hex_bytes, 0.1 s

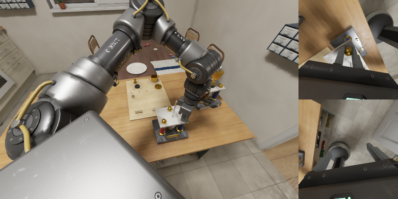R 578 372 53, 0 100 0, 76 0 -65, 110. L 174 476 316, 0 100 -1, -56 0 -83, 23. Base. Head 41 48. Camera 637, 0 74 67, 100 0 0

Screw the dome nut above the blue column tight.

800800800800800800000800800800800801814B2E800800800800800
